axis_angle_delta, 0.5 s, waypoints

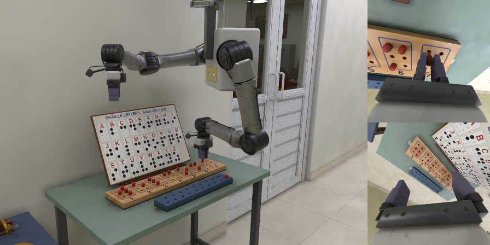R 540 177 396, 0 0 -100, 0 -100 0, 94. L 110 -53 38, 0 0 -100, -82 -57 0, 14. Base. Camera 457 1499 581, -15 -96 -22, -99 15 1

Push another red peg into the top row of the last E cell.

right position: 0.0 0.0 0.0
left position: 0.0 0.0 -0.8; rotation: 0.99 0.05 0.16 0.1; gripper: 0.0
base: 0.0 0.0 0.0
